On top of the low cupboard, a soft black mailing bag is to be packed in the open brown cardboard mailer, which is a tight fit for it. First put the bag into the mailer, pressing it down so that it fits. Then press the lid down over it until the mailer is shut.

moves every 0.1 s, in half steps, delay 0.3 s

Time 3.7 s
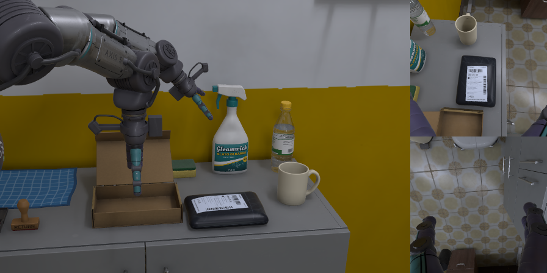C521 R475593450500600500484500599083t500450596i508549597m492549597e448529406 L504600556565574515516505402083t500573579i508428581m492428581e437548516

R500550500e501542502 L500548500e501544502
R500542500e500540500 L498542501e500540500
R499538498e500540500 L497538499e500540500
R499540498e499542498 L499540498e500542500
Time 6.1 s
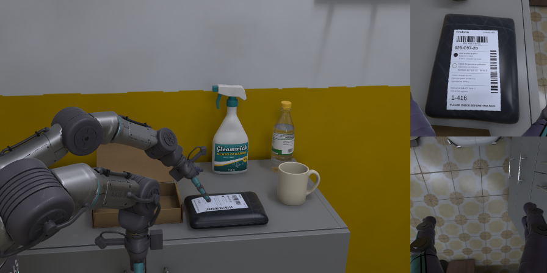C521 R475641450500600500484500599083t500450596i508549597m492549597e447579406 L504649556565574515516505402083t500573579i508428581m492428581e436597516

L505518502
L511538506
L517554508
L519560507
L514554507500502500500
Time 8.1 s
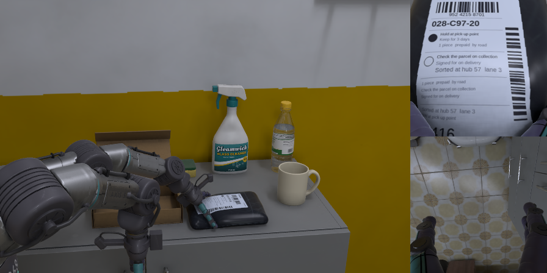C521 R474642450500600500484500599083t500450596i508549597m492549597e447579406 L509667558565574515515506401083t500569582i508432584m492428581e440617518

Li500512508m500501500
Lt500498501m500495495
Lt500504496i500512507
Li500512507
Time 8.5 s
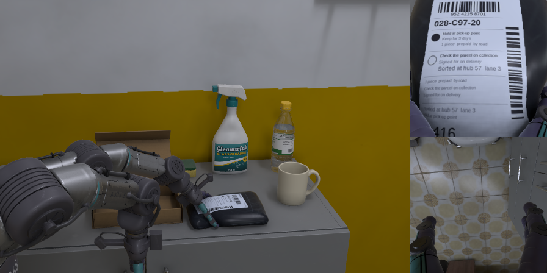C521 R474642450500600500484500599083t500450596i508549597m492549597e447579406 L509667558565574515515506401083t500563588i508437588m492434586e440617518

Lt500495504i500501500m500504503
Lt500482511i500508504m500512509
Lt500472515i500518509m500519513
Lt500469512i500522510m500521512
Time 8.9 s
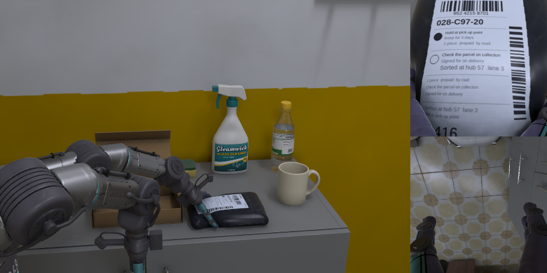C521 R475642450500600500484500599083t500450596i508549597m492549597e447579406 L509667558565574515516506401083t500568583i508438589m492430583e440617518

Lt500469509i500524509m500524511
L498510501t500466507i500527508m500527510
L499506503t500464505i500529507m500530509
L501502502t500463502i500531507m500531508
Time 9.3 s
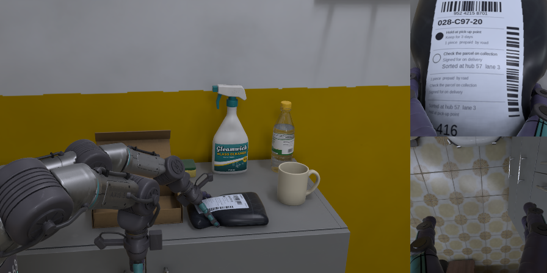C521 R474642450500600500484500599083t500450596i508549597m492549597e447579406 L509667557566574515515506401083t500551594i508446593m492441591e440617519

L501500502t500465497i500531503m500531507
L500500500t500471495i500527501m500527504
L500498500t500480494i500523498m500522501
Li500519497m500518498
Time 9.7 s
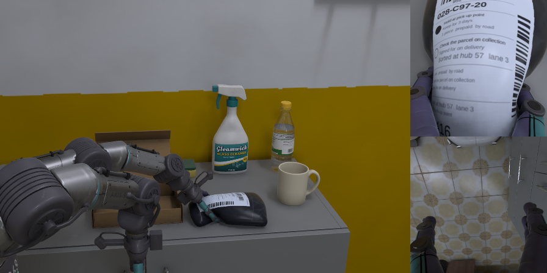C521 R475642450500600500484500599083t500450596i508549597m492549597e447579406 L509666558565574514515505401054t500527599i508462599m492461599e440615519

Lt500489495i500517496m500515497
Lt500487493i500519494m500516494
Lt500478489i500529490m500525490
Lt500487495i500520494m500516494
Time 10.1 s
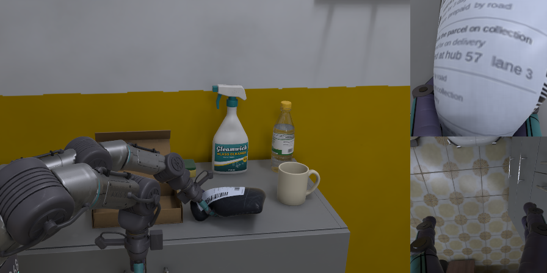C521 R475642450500600500484500599083t500450596i508549597m492549597e447579406 L509665558565574514515506401026t500513595i508476598m492477599e440615518

Lt500494499i500513497m500507498
Lt500505504i500501501m500496502
Lt500514507i500491504m500492504
Lt500517505i500488503m500490503
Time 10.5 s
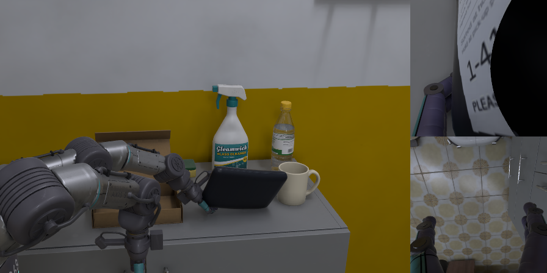C521 R475642450500600500484500599083t500450596i508549597m492549597e447579406 L509666558565574514515505401000t500500590i508495593m492495593e440615519

Lt500517503i500487502m500489502
Lt500514500i500488500m500488500
Lt500512500i500488500m500488500
Lt500511500i500488500m500488500
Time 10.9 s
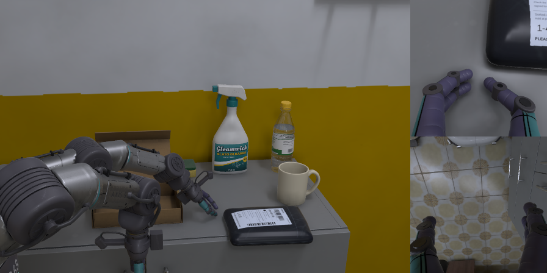C521 R475642450500600500484500599083t500450596i508549597m492549597e447579406 L509666558565574514515505401020t500516596i508485597m492485597e440615519

Lt500510500i500489500m500490500
Lm500493500
hold
hold
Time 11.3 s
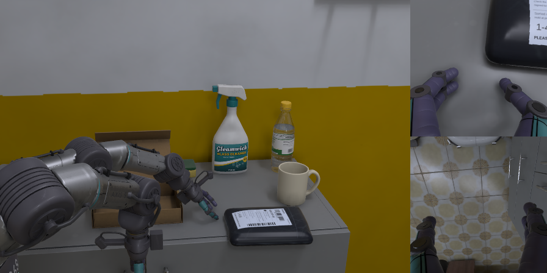C521 R475642450500600500484500599083t500450596i508549597m492549597e447579406 L509666558565574514515505401047t500530596i508471597m492471597e440615519

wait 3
L499478498501496497500
L498456496503494492500
L500458496505494491500
L501478497
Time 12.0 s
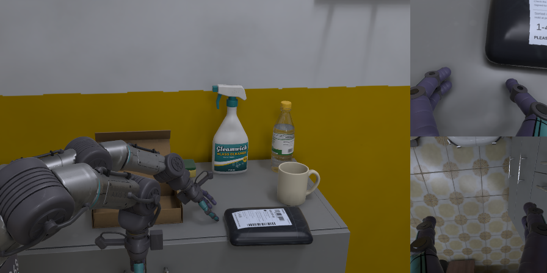C521 R475642450500600500484500599083t500450596i508549597m492549597e447579406 L509665558566574515516505401054t500533596i508468597m492468597e440613518

hold
hold
hold
L499484498501498497500
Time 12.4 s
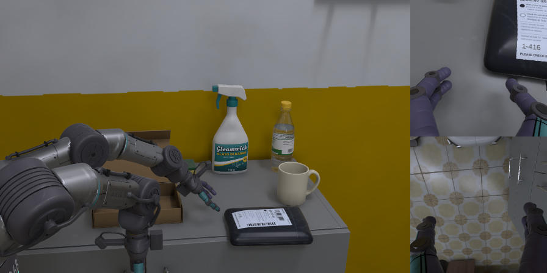C521 R475642450500600500484500599083t500450596i508549597m492549597e447579406 L509658557568571519520507402054t500533596i508468597m492468597e439607518

L502470495504496494500
L518476485506492489500
L534488474506488484500
L542496468508486483500
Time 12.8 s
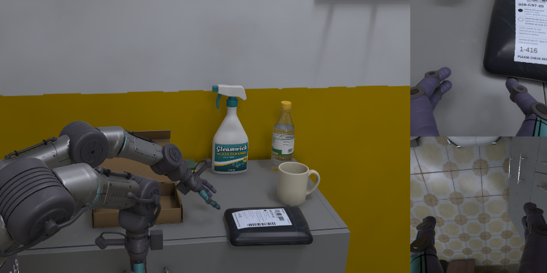C521 R475642450500600500484500599083t500450596i508549597m492549597e447579406 L509655557569569521521508403054t500533596i508468597m492468597e438604517

L545500464509486485500
L545502464509486485500
L544500467508488483500
L537500475505490487500
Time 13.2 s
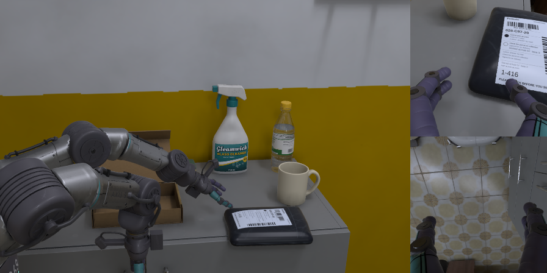C521 R475642450500600500484500599083t500450596i508549597m492549597e447579406 L518654551574559531532510406054t500533596i508467597m492468597e442605512

L527500481505492491500
L514500487
hold
L500498500
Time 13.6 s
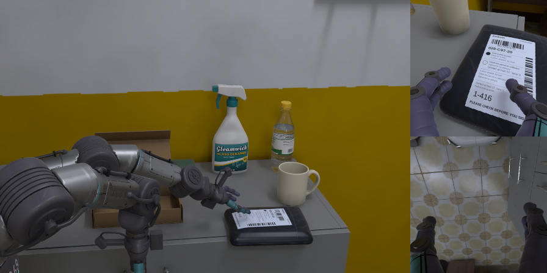C521 R475642450500600500484500599083t500450596i508549597m492549597e447579406 L526654545577550540540511409054t500533596i508467597m492468597e448611504

hold
hold
hold
L501518502
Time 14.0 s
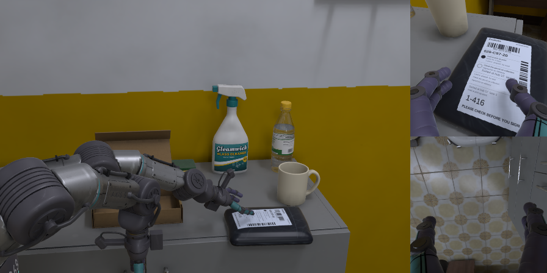C521 R475642450500600500484500599083t500450596i508549597m492549597e447579406 L527654544577550541541511409054t500533596i508467597m492468597e448612503

L503536503499500498500
L503536501
L497528503498500501500
L483518510495498509500
L470512516491496515500
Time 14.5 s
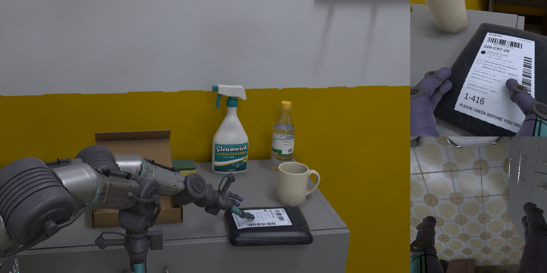C521 R475642450500600500484500599083t500450596i508549597m492549597e447579406 L527659545577549540541511409054t500533596i508467597m492468597e448617504

L461508520489494518500
L456504524488494521500
L456502524489494520500t500498501
L456504524489494520500t500497501
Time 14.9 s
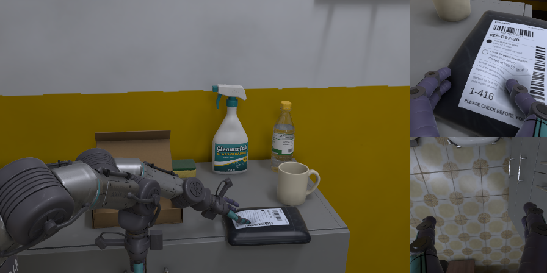C521 R475642450500600500484500599083t500450596i508549597m492549597e447579406 L523661547573556540542509410056t500535596i508467597m492467597e448614505

L454504525488494521500m500502500
L454504525488494523500t500496501
L455504522488492523500
L457504517489492520500t500496500
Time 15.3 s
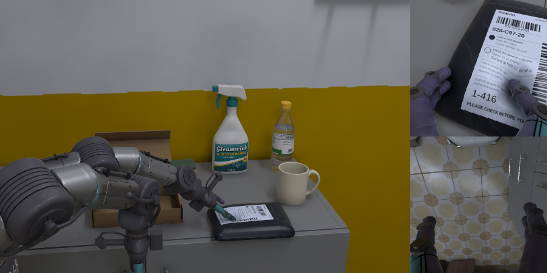C521 R475642450500600500484500599083t500450596i508549597m492549597e447579406 L514661552562569537544508411057t500535596i508467597m492467597e447609505

L459504512490496518500t500495500
L462504508490498516500
L463504506491498515500m500502501
L463506501491498515500
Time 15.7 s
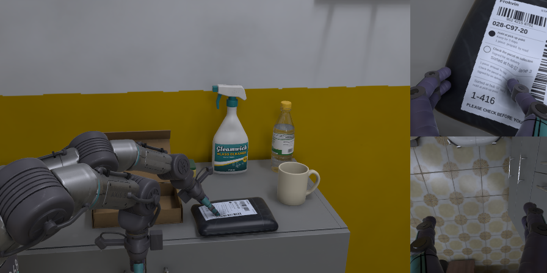C521 R475642450500600500484500599083t500450596i508549597m492549597e447579406 L504661556550580533548507412056t500534596i508467597m492467596e446606506

L464504499491500515500m500503501
L467504500492500512500
L480504500495500509500
Lm500503500
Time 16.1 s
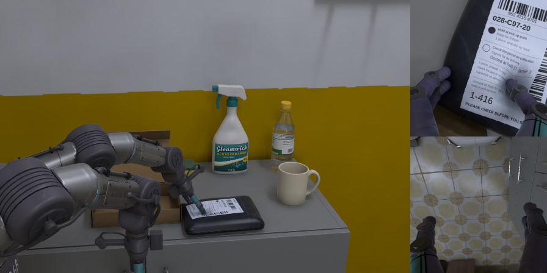C521 R475642450500600500484500599083t500450596i508549597m492549597e447579406 L497661556541587528548505412055t500533596i508467597m492466597e444603506

hold
Lm500503500
hold
Lm500503500
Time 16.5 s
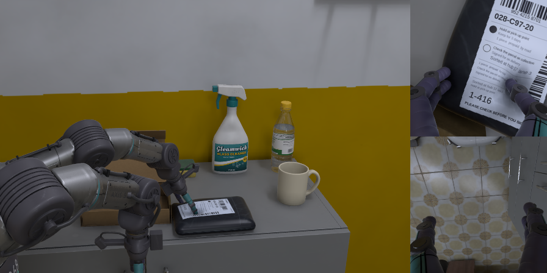C521 R475642450500600500484500599083t500450596i508549597m492549597e447579406 L494661556537590525547505412054t500533596i508467597m492467597e444602506

L498502501t500501500i500498500m500501500
L498488501t500505500i500494500m500496500
L503474501t500510500i500491500m500491500
L508468499500502500500t500513500i500489500m500486500
L511466495501508497500t500515499i500489500m500487500
L516472491502516495500t500512498i500489498m500488498
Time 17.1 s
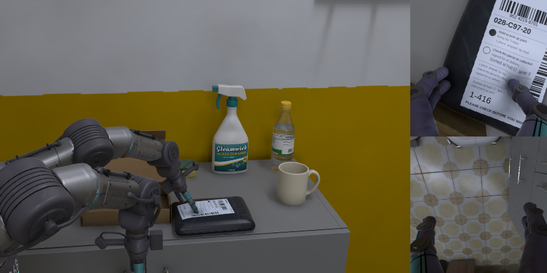C521 R475642450500600500484500599083t500450596i508549597m492549597e447579406 L494658556537590525547505412064t500538596i508462597m492464597e444601506

L521482488503524492500t500510496i500490496m500490496
L527488486502528490500t500509494i500490494m500490494
L526488484500528491500t500510493i500489493m500489493
L524488485501526493500t500511492i500488492m500488492
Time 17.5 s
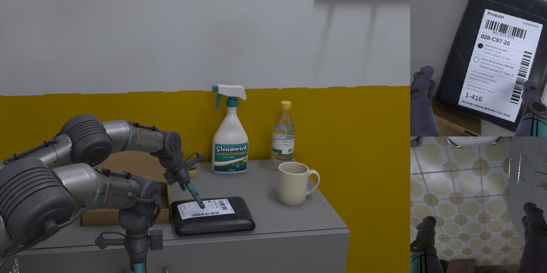C521 R475642450500600500484500599083t500450596i508549597m492549597e447579406 L497653554542588521537505407083t500554594i508448596m492448596e443598507

L521490488501522493500t500511491i500487491m500488491
L511496495500512496500t500510490i500488490m500489490
L504498498
hold
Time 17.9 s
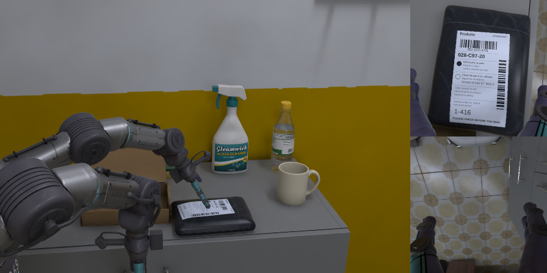C521 R475642450500600500484500599083t500450596i508549597m492549597e447579406 L503650551551585513518504402083t500566585i508435587m492434587e442599509

Lt500502498
L500504500
L506520499502500499500
L513536501501500497500
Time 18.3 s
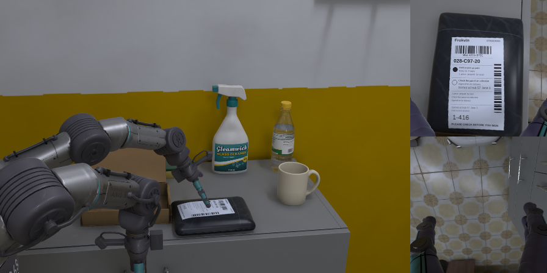C521 R475642450500600500484500599083t500450596i508549597m492549597e447579406 L504650551552585512517504402083t500572580i508427580m492430582e442599510

L519548503500500496500
L520554504500500496500
L512548503501500497500
L507540501
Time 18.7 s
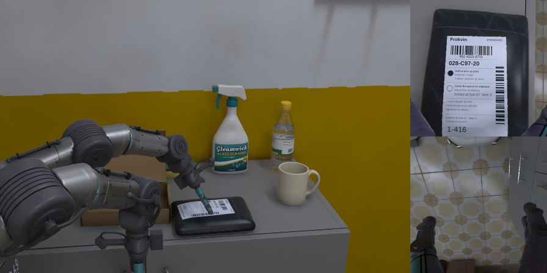C521 R475642450500600500484500599083t500450596i508549597m492549597e447579406 L506658551553584513517504402083t500573579i508427580m492427580e443606511

L503532501
L500528500
L500520500
hold
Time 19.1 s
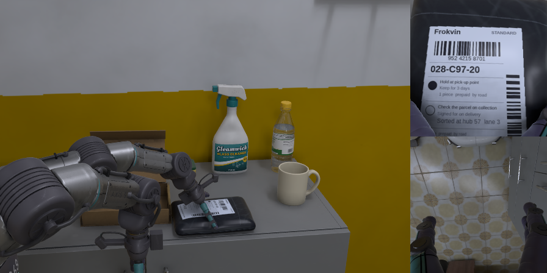C521 R475642450500600500484500599083t500450596i508549597m492549597e447579406 L508667552554583513517505402083t500573578i508427580m492427579e444614513

hold
Lm500501501
hold
hold
Lt500497503i500504503m500504503
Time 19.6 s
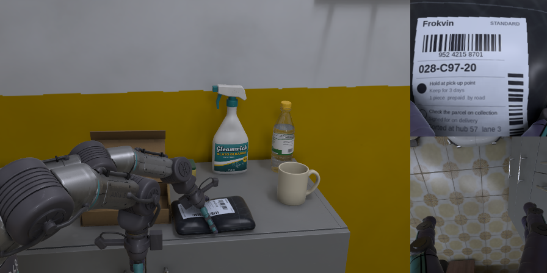C521 R475642450500600500484500599083t500450596i508549597m492549597e447579406 L508668552554583514517505402083t500573578i508427579m492427580e444616513

Lt500493506i500507506m500507506
Lt500490509i500509507m500509507
Lt500490508i500509506m500510507
Lt500506494i500511508m500499500
Li500512508
Li500512508
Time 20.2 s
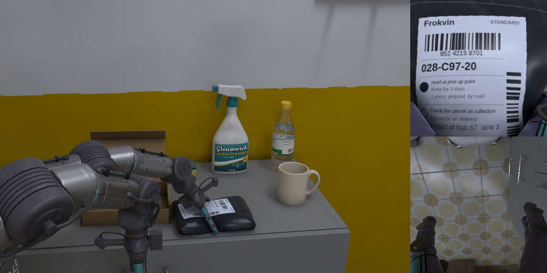C521 R474642450500600500484500599083t500450596i508549597m492549597e447579406 L508668552554583514517505402083t500566586i508434586m492433585e444616513

Li500510507m500500499
Lt500497504i500501501m500502502
Lt500489510i500509505m500508507
Lt500481515i500519509m500514512
Lt500477516i500522511m500516513
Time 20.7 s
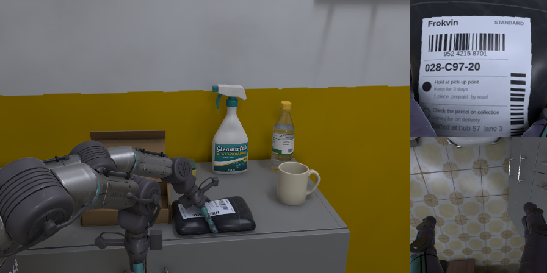C521 R475642450500600500484500599083t500450596i508549597m492549597e447579406 L508668552554583514517505402083t500573579i508435587m492428581e444616513

L499506498t500477512i500522509m500517511
L499502498t500475510i500523509m500519510
L500498500t500471508i500529508m500525509
L500496500t500467507i500532508m500529509
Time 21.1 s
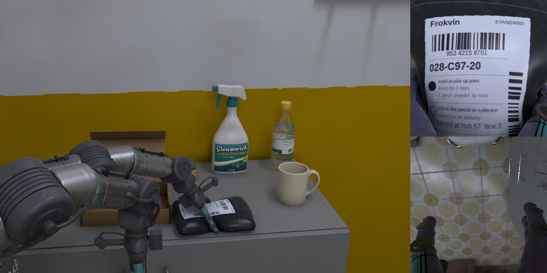C521 R474642450500600500484500599083t500450596i508549597m492549597e447579406 L508667552554583514517505402083t500558591i508443592m492437589e444615513

L502496499t500468504i500532505m500529507
L502496499t500467501i500533500m500531506
L499498498t500472499i500529498m500527504
Lt500478497i500524496m500522501
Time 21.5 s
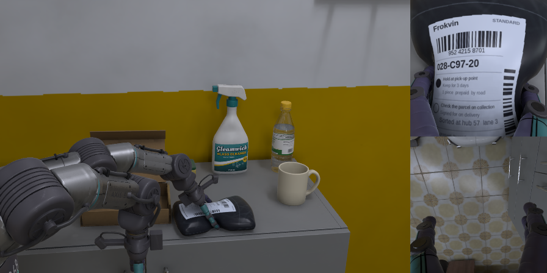C521 R475642450500600500484500599083t500450596i508549597m492549597e447579406 L509666552554583514517505402070t500537599i508458599m492454597e444614512

Lt500483495i500519495m500518498
L500500500t500483492i500520494m500519495
Lt500482489i500522492m500522492
Lt500477487i500531490m500527489
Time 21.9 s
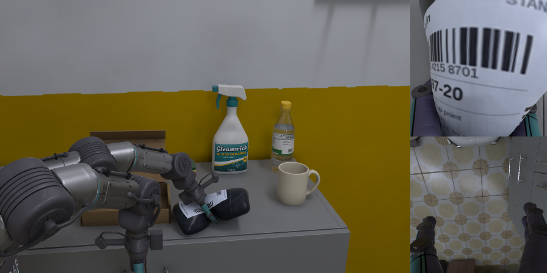C521 R475642450500600500484500599083t500450596i508549597m492549597e447579406 L508665552554583513517505402032t500518598i508476598m492473600e444613512

Lt500488495i500522495m500517495
Lt500494499i500514497m500509498
Lt500499501i500508499m500503500
Lt500499500i500507498m500502499
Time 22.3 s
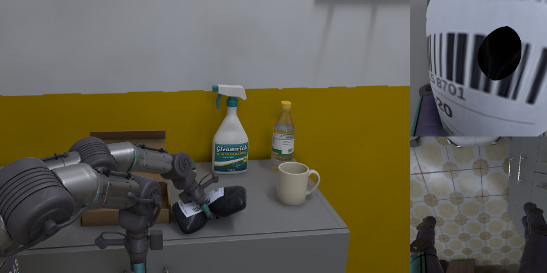C521 R475642450500600500484500599083t500450596i508549597m492549597e447579406 L508665552554583513517505402005t500507592i508491596m492490595e444614512

Lt500499500i500507498m500502500
Lt500498500i500507498m500502500
Li500507498
Lt500496499i500507498m500503499
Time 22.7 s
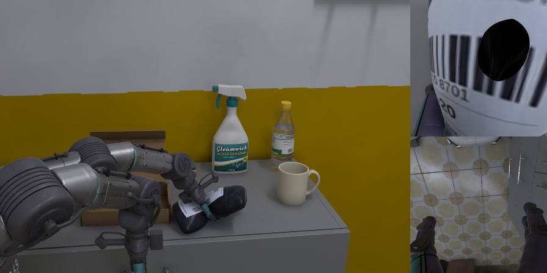C521 R475642450500600500484500599083t500450596i508549597m492549597e447579406 L508665552554583513517505402017t500515595i508488598m492486597e444613512

hold
Lt500495499i500508498m500504499
Lt500495499i500508498m500504499
hold
hold
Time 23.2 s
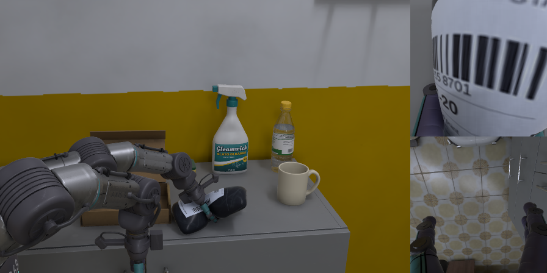C521 R475642450500600500484500599083t500450596i508549597m492549597e447579406 L508665552554583513517505402024t500519596i508485599m492482597e444613512

hold
hold
hold
hold
hold
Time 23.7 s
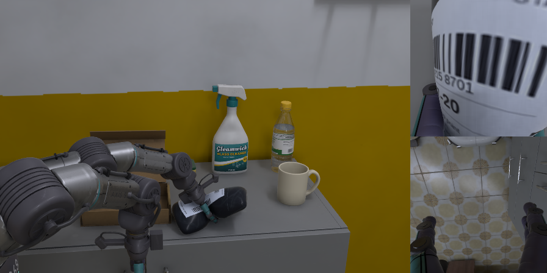C521 R475642450500600500484500599083t500450596i508549597m492549597e447579406 L508665552554583513517505402026t500520596i508484599m492482597e444613512

Lm500505499
hold
hold
hold
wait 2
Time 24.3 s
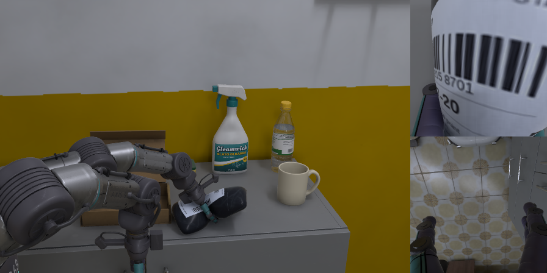C521 R475642450500600500484500599083t500450596i508549597m492549597e447579406 L508665552554583513517505402026t500520596i508484599m492481597e444613512

hold
hold
hold
hold
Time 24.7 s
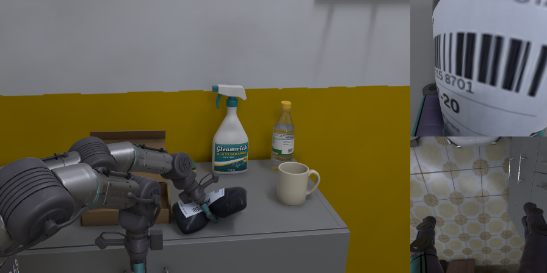C521 R475642450500600500484500599083t500450596i508549597m492549597e447579406 L508665552554583513517505402026t500520596i508484599m492481597e444613512

L498480501
L496460502
L494442501499502503500
L492432501
